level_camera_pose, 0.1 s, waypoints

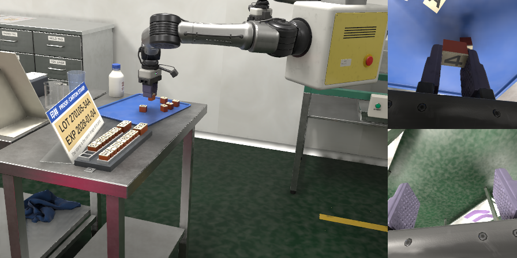R 318 271 2099, 0 100 0, 86 0 51, 94. L -153 493 1729, 0 100 0, -42 0 -91, 26. Base. Camera 572, 2 35 94, 100 -5 0
R580568775500600500586500551094 L462623682500600500458500409026 B500500500

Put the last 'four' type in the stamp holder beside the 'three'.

L454621655500600500488500401023
